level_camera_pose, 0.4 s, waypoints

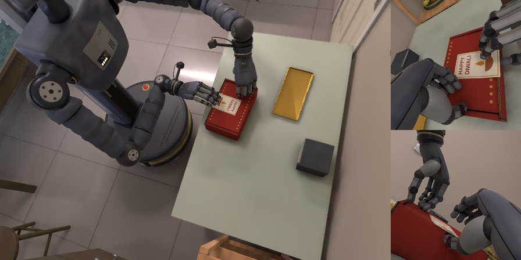R -77 906 459, 79 50 -37, 45 -87 -21, 32, tips 15 23 125, 21 69 126, 4 69 126, -13 70 122, -28 72 109. L 17 907 495, -6 100 -1, -9 1 100, 26, tips 15 -26 124, 21 -68 125, 4 -67 125, -12 -68 121, -27 -71 109. Base. Camera 989, -15 93 34, 99 16 0
R481727365579550463545413479032t500500500i500500500m500500500r500500500l500500500 L504727374494600499491501600026t500500500i500500500m500500500r500500500l500500500 B500500500

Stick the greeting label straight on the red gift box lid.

R482724364579549463545413479029t500502499i500501500 L504727374493600499491500600029t500502500m500498501
